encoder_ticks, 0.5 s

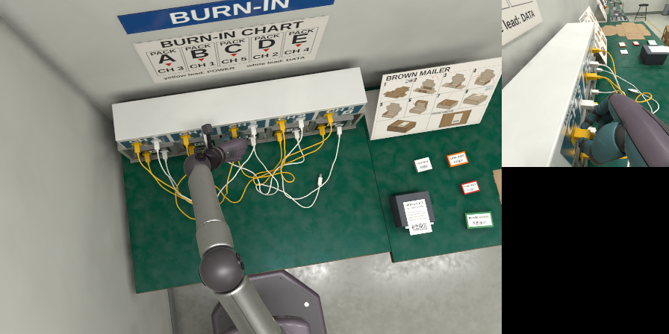R joints -20 55 -11 70 131 -49 -20, 740 20 204, 62 -2 -78, -16 -98 -10, 2, tips 10 37 123, 15 63 126, 7 45 63, -10 43 56, -22 41 51. Torso joints 703. Base. Camera 363 34 1581, 18 -4 -98, -17 -99 0
1816,2677,1920,2848,3541,1487,1825,2,10,37,123,15,63,126,7,45,63,-10,43,56,-22,41,51,703,0,0,2048

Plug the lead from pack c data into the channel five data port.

1776,2578,1894,2984,3527,1509,1859,13,14,27,124,15,67,125,7,43,69,-10,41,62,-21,39,58,703,0,0,2048
